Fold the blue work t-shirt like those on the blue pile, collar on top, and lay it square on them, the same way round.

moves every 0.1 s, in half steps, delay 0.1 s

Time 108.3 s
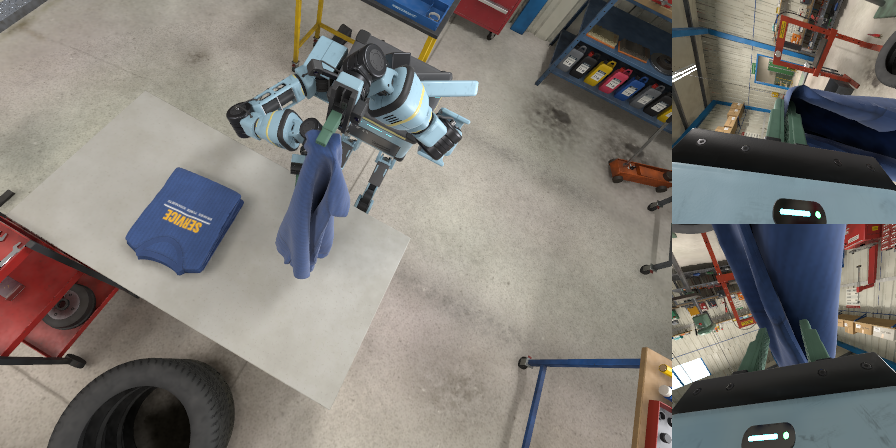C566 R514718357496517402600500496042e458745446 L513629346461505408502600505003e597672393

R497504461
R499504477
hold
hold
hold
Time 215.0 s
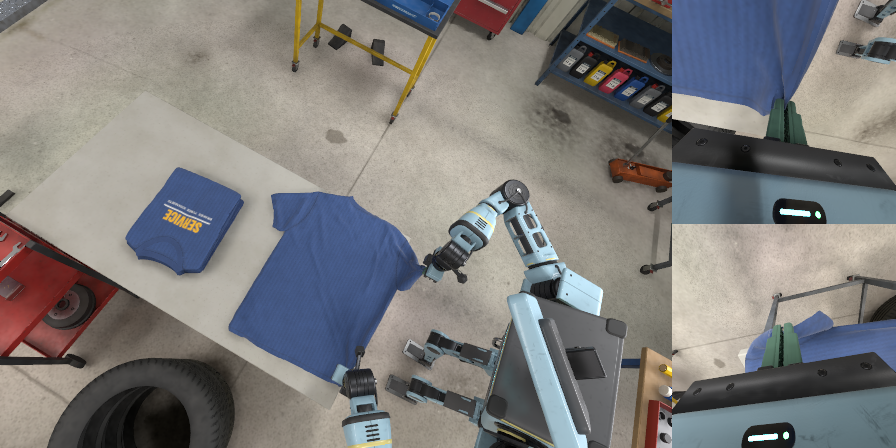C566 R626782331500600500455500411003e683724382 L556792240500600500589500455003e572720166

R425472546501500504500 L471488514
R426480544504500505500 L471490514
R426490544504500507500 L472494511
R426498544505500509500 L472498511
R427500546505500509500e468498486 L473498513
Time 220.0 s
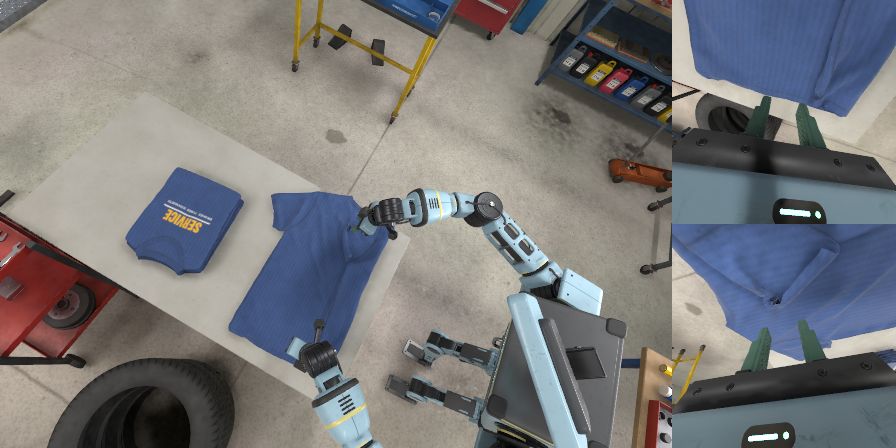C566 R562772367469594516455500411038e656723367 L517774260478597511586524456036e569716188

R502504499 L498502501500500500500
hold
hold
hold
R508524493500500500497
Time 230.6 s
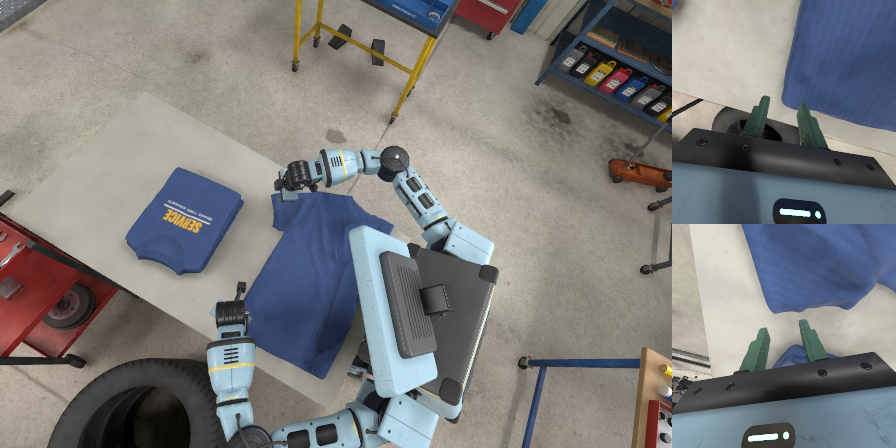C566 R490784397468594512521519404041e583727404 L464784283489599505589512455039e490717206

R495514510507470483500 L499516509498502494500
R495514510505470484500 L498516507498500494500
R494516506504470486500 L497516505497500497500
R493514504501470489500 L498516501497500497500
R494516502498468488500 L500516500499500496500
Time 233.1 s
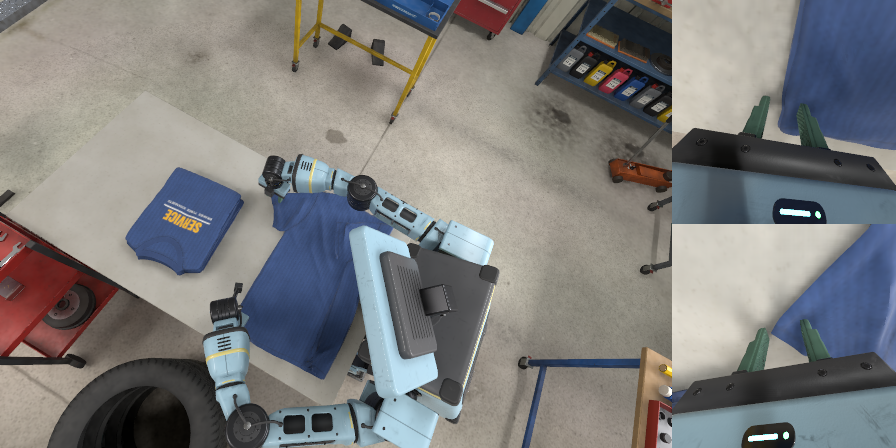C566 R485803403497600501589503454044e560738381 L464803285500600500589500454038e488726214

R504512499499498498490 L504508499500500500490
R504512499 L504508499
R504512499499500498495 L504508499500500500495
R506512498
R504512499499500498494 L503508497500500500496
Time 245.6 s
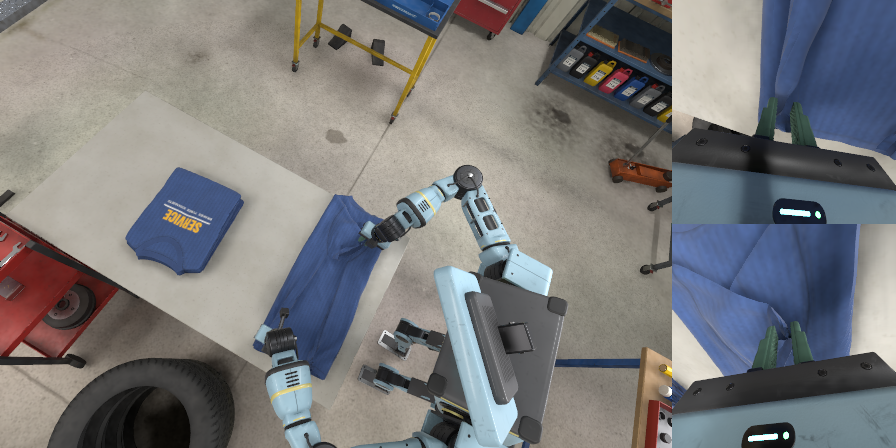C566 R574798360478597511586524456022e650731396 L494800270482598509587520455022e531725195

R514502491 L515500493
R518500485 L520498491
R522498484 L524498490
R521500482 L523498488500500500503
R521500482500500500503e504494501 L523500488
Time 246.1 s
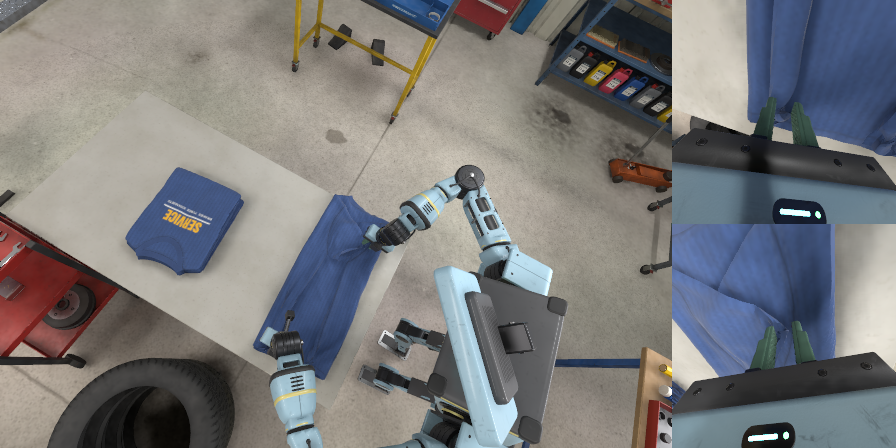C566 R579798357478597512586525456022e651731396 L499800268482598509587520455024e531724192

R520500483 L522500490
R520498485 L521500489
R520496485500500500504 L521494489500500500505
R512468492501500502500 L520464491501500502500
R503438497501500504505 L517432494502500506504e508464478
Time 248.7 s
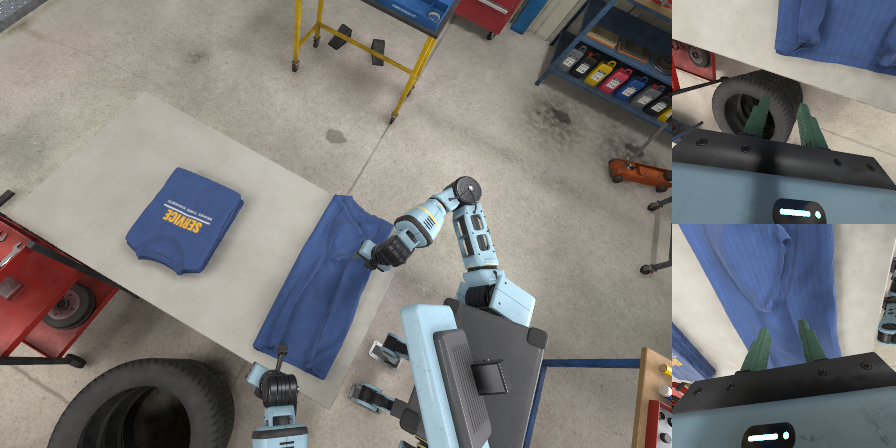C566 R564773333474596514585529456038e637720377 L490773243473596513585530456038e517711159

hold
L501498502500500500500
L501500502
hold
hold
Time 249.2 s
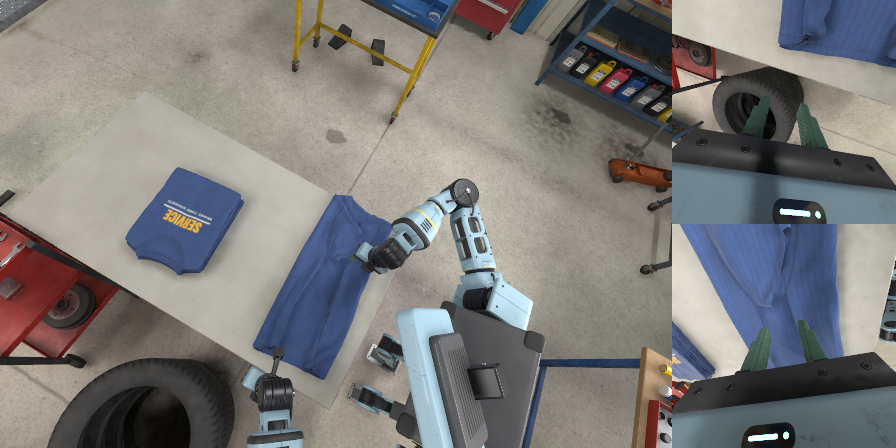C566 R563773331474596513585529456038e635720375 L489772241473596513585530456038e515711157

hold
hold
R490506472501486497500 L500504506501486497500
R482510441503472495500 L497510511502472493500
R476512428502464493500 L496514514502466493500
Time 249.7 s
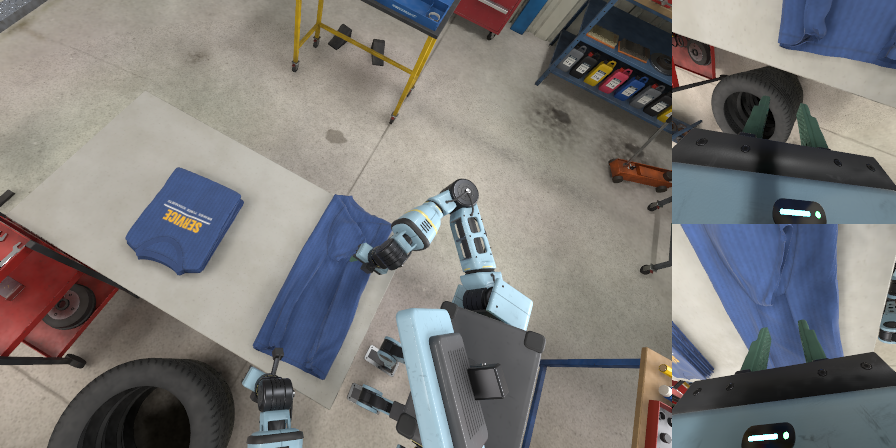C566 R561773327474596512588529462038e629720374 L489773242474596512588529462038e514711160

R476512428502464493500 L497514516502464493500
R478512429502466493500e432490474 L499512517504464492500
R478510429502466493500e434492472 L499512515504466492500
R478510429502464493500e434496467 L498512513502466493500
R478512429502464493500 L496512514502466493500
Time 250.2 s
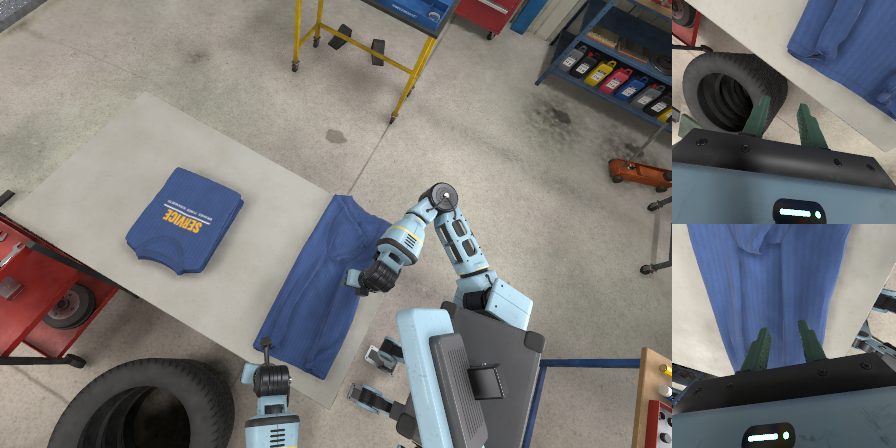C566 R556776310477597507597524490038e614719368 L488776246477597507597524491038e513712166

R479512431502466493500 L497512516502466493500
R479512431500466494500 L499514515501466491500
R478512429500466494500 L499512515504466492500e497498528
R478512429502466493500 L499512515504466492500e498500524
R478512429502464493500 L499510515502466493500
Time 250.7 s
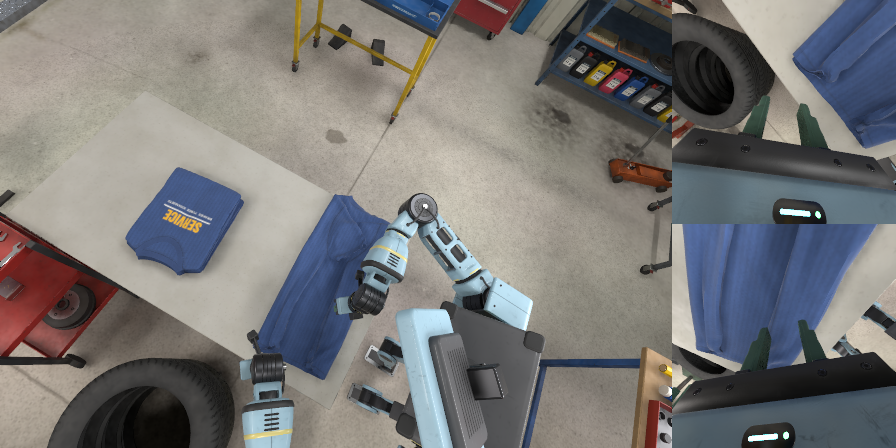C566 R550780289483598502595516525038e594720354 L487780250483598502595516526038e511713174

R479512431502464493500 L499512515502466493500
R479510431502466493500 L497510516502464493500
R479510431502466493500 L499512515504464492500
R479512431502466493500 L499512517504466492500
R481512430500466494500 L497512516502466493500
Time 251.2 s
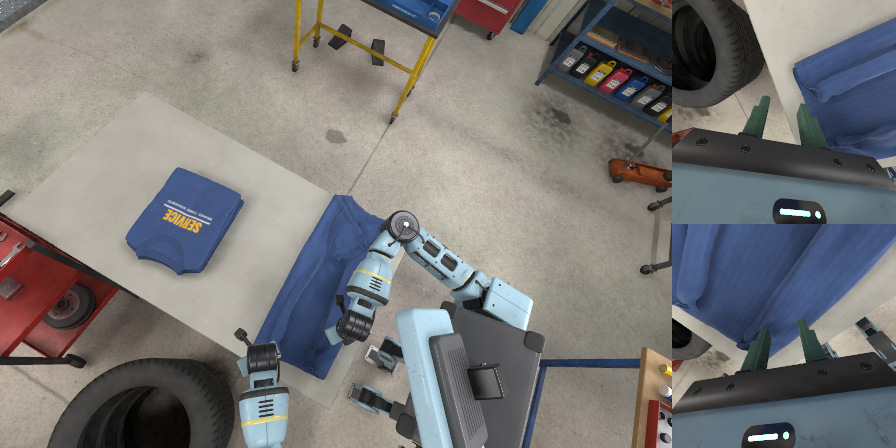C566 R544783270490599500583509555038e581722339 L487783254490599499583509556038e511716180

R479512431500464494500 L498512518502466493500
R479512431502464493500e464504432 L499512517502466493500
R479512431502466493500 L499512517504466492500
R479510431503466495500 L499510515504466492500
R481510430500466494500 L497512516502466493500
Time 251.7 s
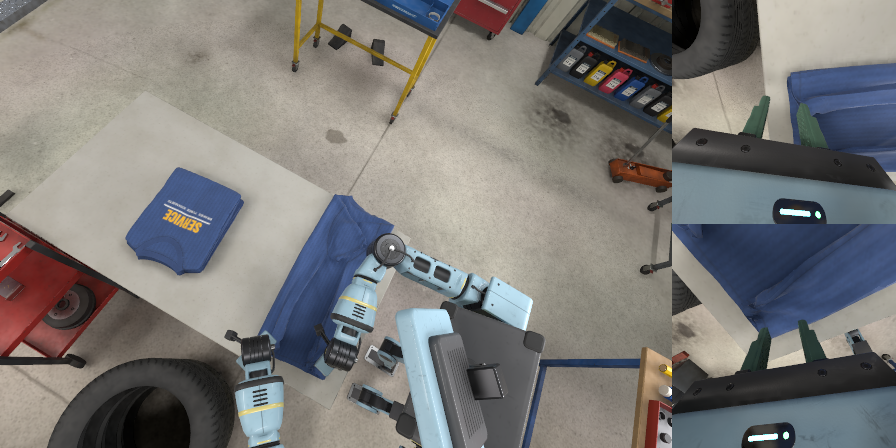C566 R539786253496600499564503577038e573724324 L487786258496600499564503577038e510718185

R482510434500468494500 L499512515502468493500
R487506460501480497500 L499508509501480497500
R496502487
L501500502500500500500
hold
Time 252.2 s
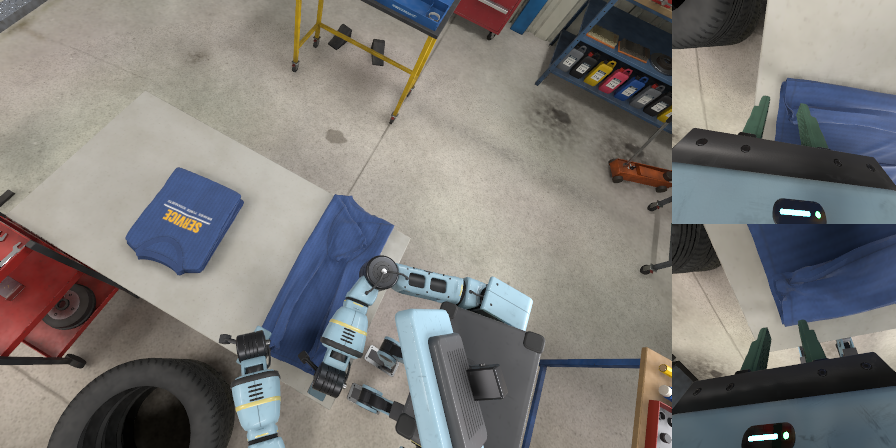C566 R535788240500600500545500589038e569726310 L486788261500600500545500589038e510720188

L500500500
R500504500 L499504498
R501526502 L502524499
R499548504 L502548499500500500503e499514504
R500560506 L501562502
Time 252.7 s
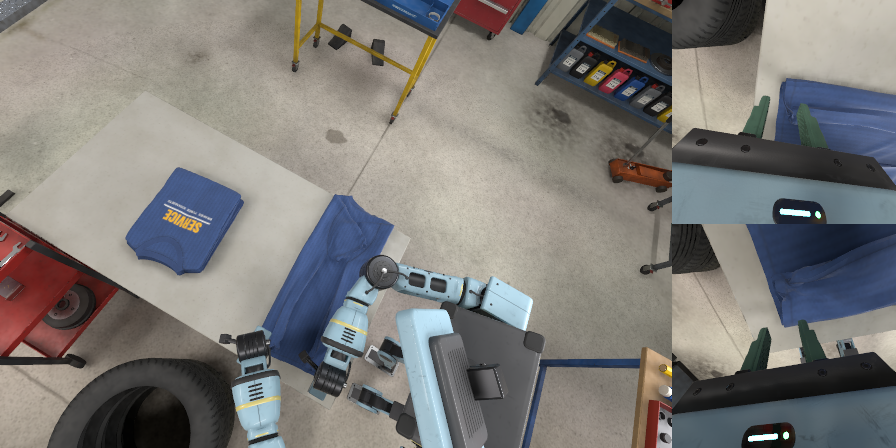C566 R536790241500600500546500589038e569728311 L486790261500600500546500589038e510721189

R501558504 L500558500
R501544504 L502542499
R500524500 L500524500
R500516500 L500516500
R502514499 L500516500
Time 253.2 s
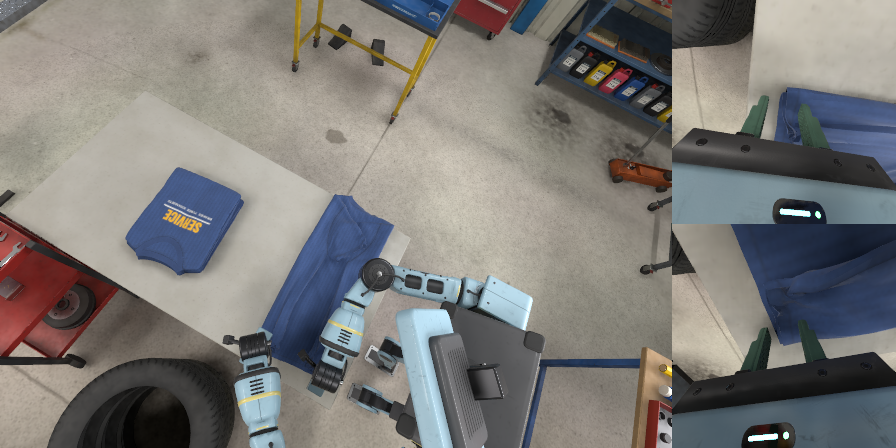C566 R535802242500600500546500589038e569734311 L487802261500600500546500589041e510726190

R500510500 L500510500
hold
hold
R500510500508500493500 L499508498509500495500
R502508499516500490497 L499508498516500492495
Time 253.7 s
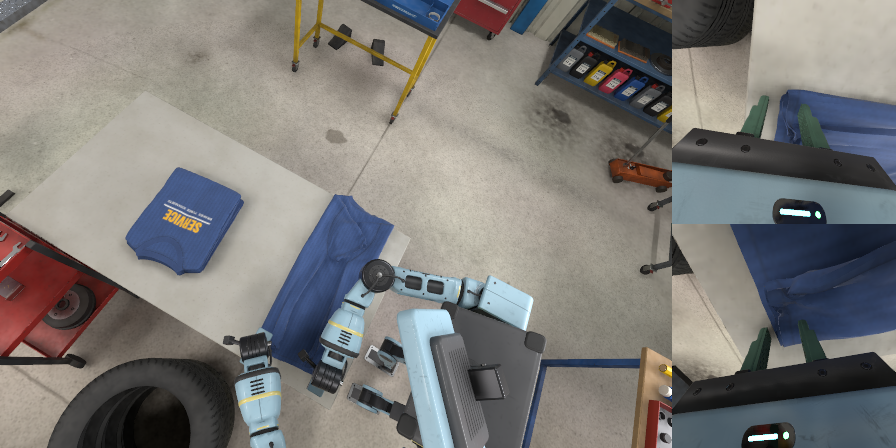C566 R536803242500600501546500589038e569735310 L487803262500600501546499589041e510727190

R502508499513500494500 L499506498513500494500
R503506501506500498493 L501506502505500496493
R501508504 L503506503
R502506506499500498496 L504506505500500500495
R503506508 L504506507
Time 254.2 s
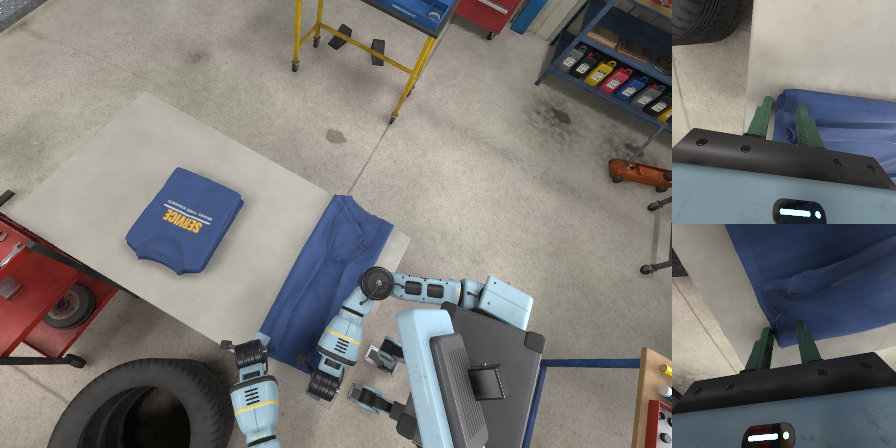C566 R536804242504600509545490589028e568734305 L487804262505599509545490589027e510729186

R503506508500500500495 L502506506500500500495
L502506506
R502508506500500500495 L503506503499500498496
R502508506 L503506503
R502508506500500500495 L501506504498500501495
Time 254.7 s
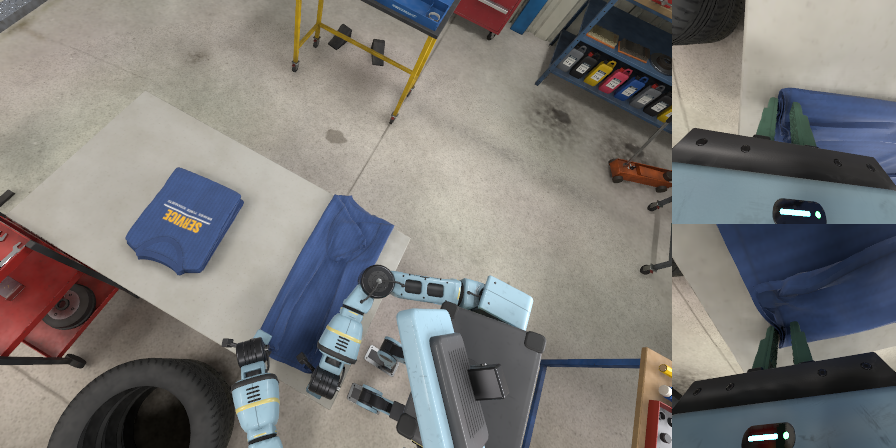C566 R536803243504600509545490589018e568734306 L487803263505599509545489589018e510729187

R504508505 L501506504
R504508505500500500496 L501508504500500500496
R502508506 L503508503
R502508506499500498496 L503508503499500498497
R503508508 L503508503
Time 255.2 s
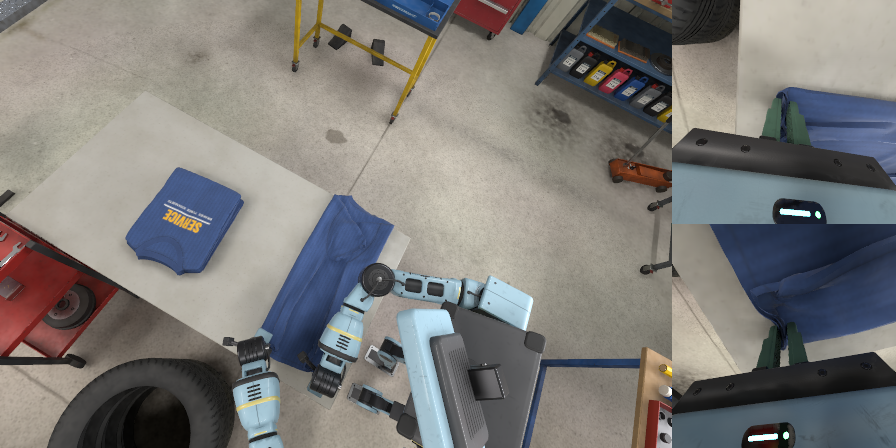C566 R537803244504600509545491589011e568734307 L488803264504599510545490589010e510729187

R503510508 L501508504
L502508506
R502508506
L501508504498500501490
R500508506502500499495
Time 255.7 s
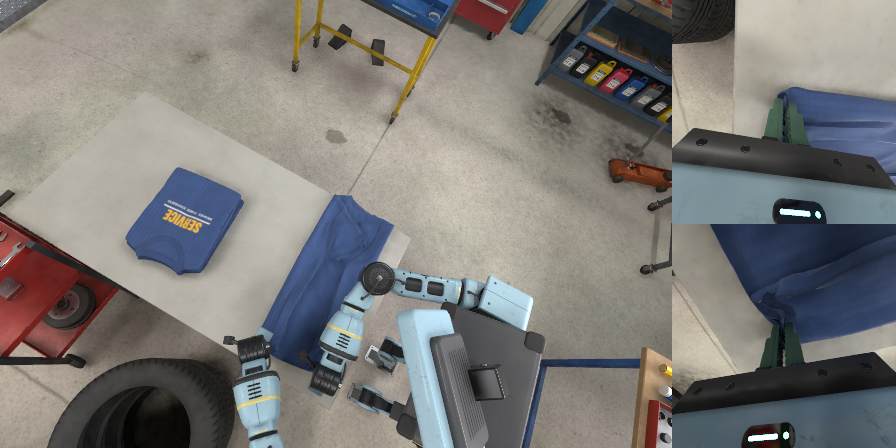C566 R538803245504600508545491589006e568734309 L488803265505599509545490589004e510729189

hold
hold
hold
R501506504 L501506502
R503492509498500501500 L504492507498500501500
R505478515494500502500 L509476514494500502500
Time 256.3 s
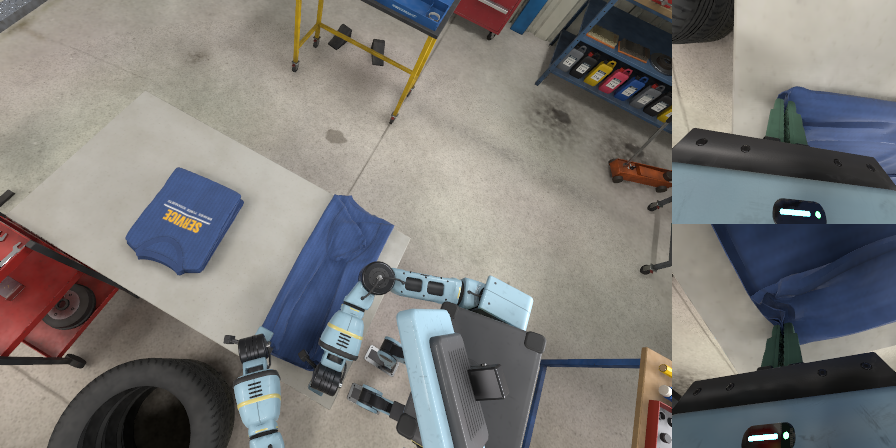C566 R538803245504600509545490589003e568734308 L489803265504600509545490589004e510729189

R508466516492500503500 L508464518494500502500
R510462516493500504500 L508460518494500502500
R507460515495500504500 L510460516495500504500
R506462513494500502500 L510462516493500504500
R507462515494502502500 L508462516492500503500
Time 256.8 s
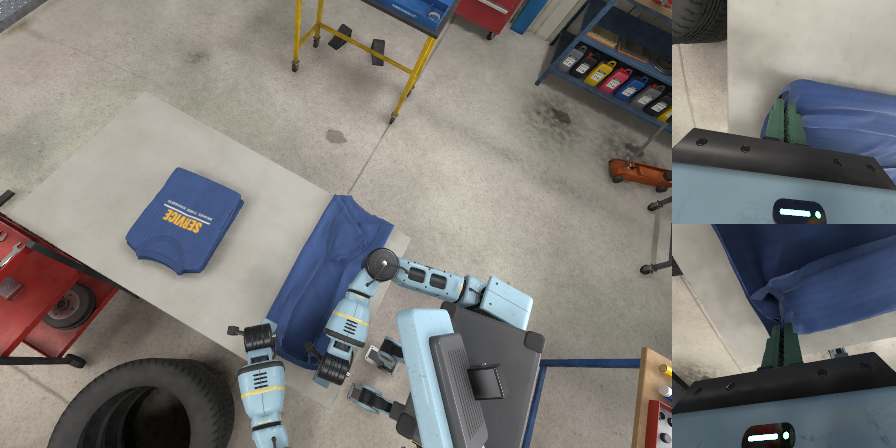C566 R540794249501600503545497589003e570729317 L491794269501600504545496589003e510724193

R507464515494502502500 L507466515494500502500
R505478509496500501500 L505478509496500501500
hold
R499500498
hold
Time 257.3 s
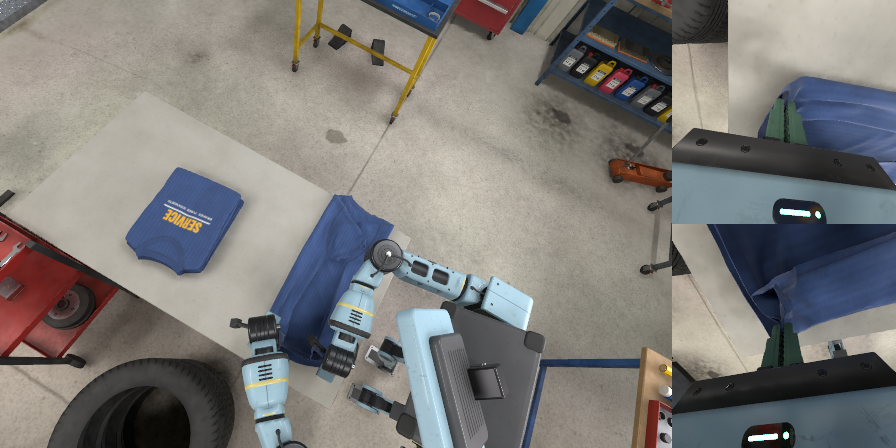C566 R541788252500600500546500589003e572726322 L492788272500600500545500589003e512720198

hold
R506478513 L507480515
R513458525 L511458528
R517446532 L517444537
R519448532 L517446537
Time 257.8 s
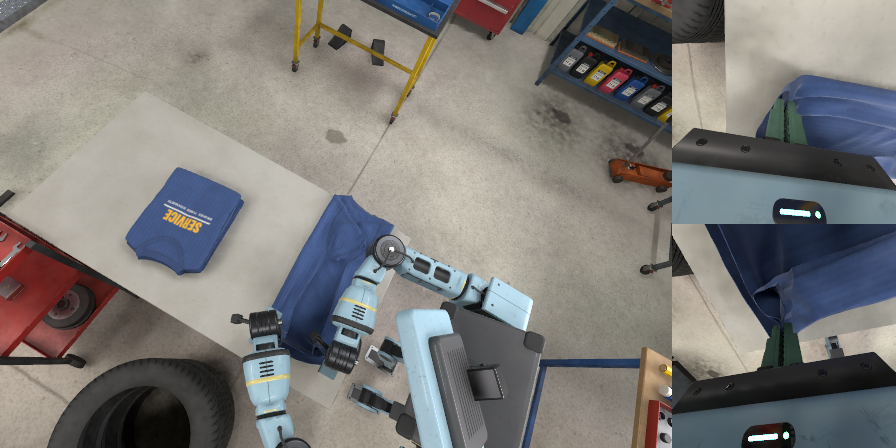C566 R542782255500600500546500589003e573723325 L493782275500600500545500589003e512718200

R517448530 L515448533
R515450531e521464531 L513448532
R517448530e520464529 L513448533
R516452528 L515452533e519472532
R511470520 L509470520
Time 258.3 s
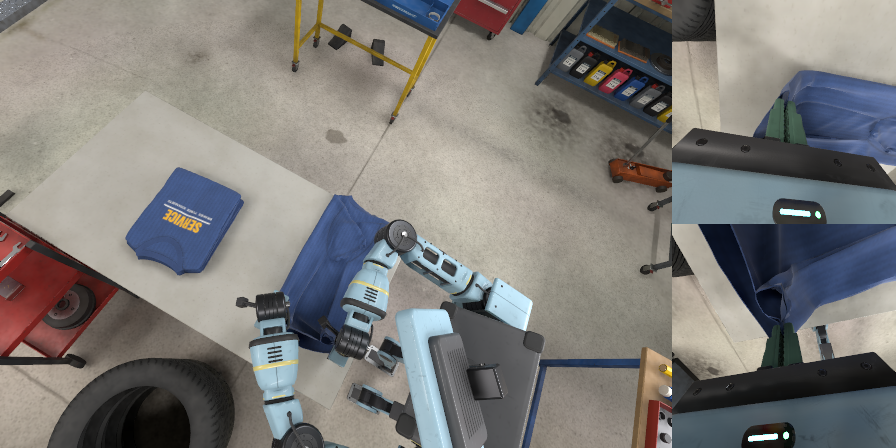C566 R547768263500600500546500589003e578715333 L497768284500600500545500589003e516712208

hold
L499504498
hold
hold
hold
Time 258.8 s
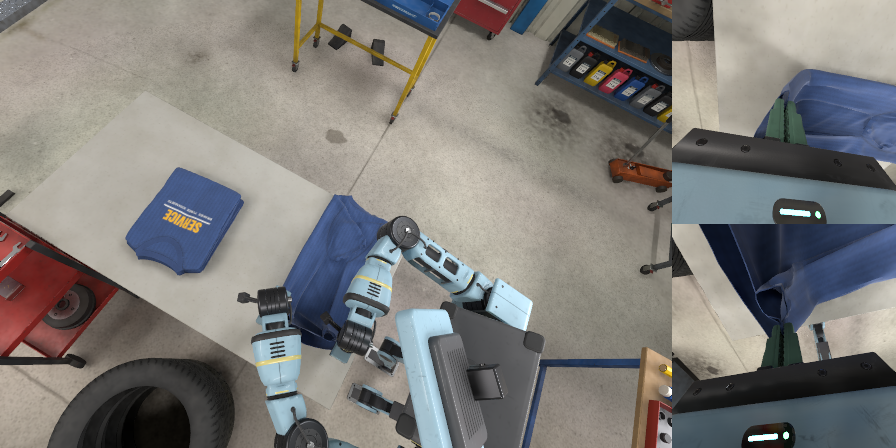C566 R548766265500600500546500589003e580713335 L498766286500600500545500589003e517709211

hold
B500497500
L500500500 B500494500
B500490500
B500486500
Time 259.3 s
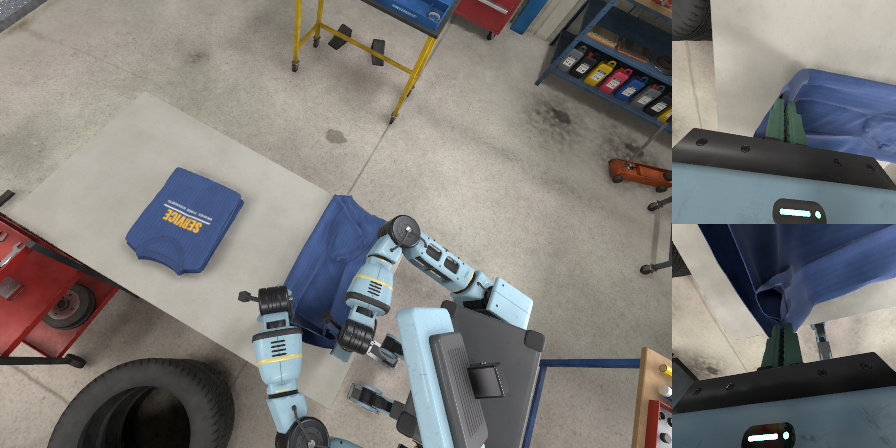C566 R548766266500600500546500589003e581713336 L499765287500600500545500589003e518709212

B500483500
B501480500
B501476500
B501473500
B500471500
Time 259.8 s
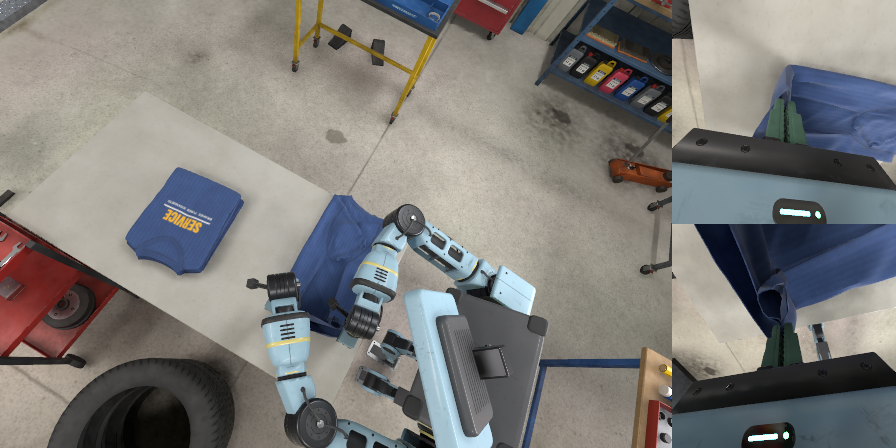C566 R553766276500600500546500589003e585713345 L503765297500600500545500589003e522709221

B500469499
B501466499
B501464500
B501463500
B501462500
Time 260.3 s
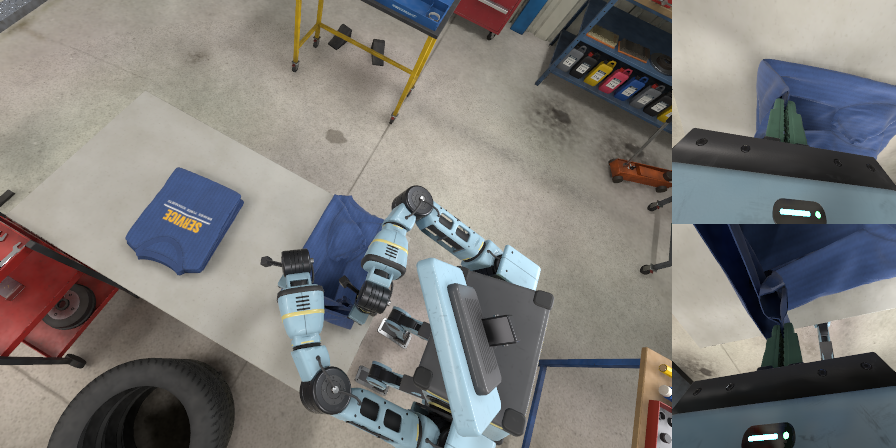C566 R561766292500600500546500589003e593713361 L511766313500600500545500589003e530709236

B501461500
B501461500
B500461499
B500461499
B501462500
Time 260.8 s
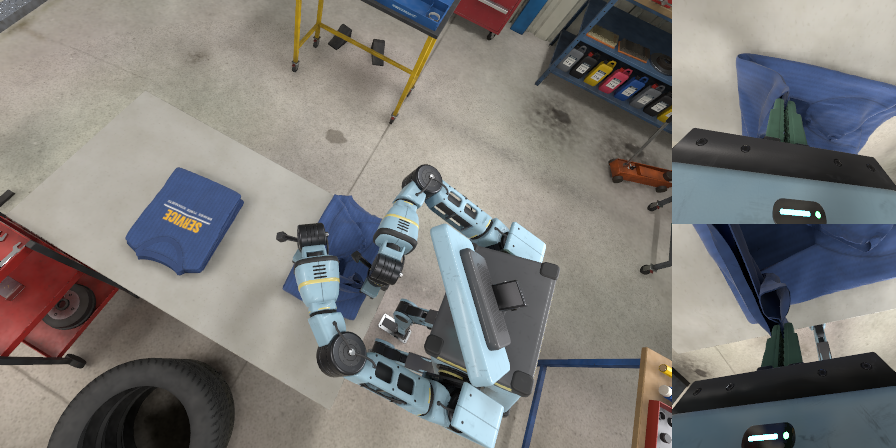C566 R570766311500600500546500589003e602713380 L521766333500600500545500589003e539709255

B501463500
B501465500
B501466500
B501468500
B500471500
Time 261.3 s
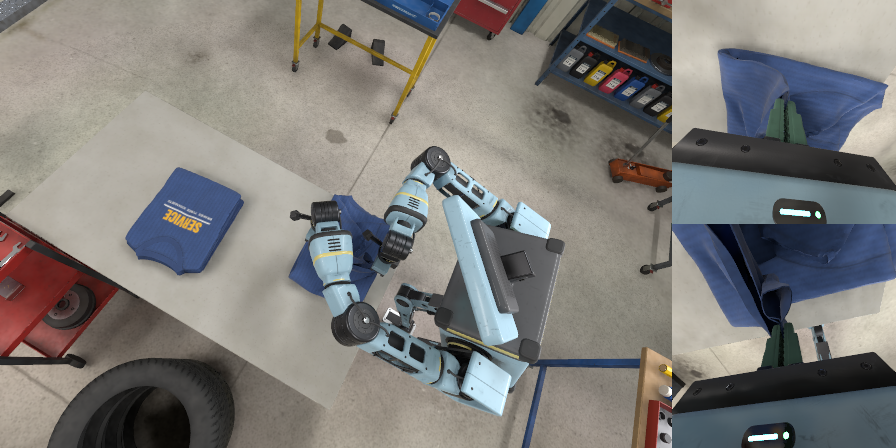C566 R579766328500600500546500589003e610713397 L529765350500600500545500589003e548709273

B500474500
B501477500
B501480499
B500483499
B500486500
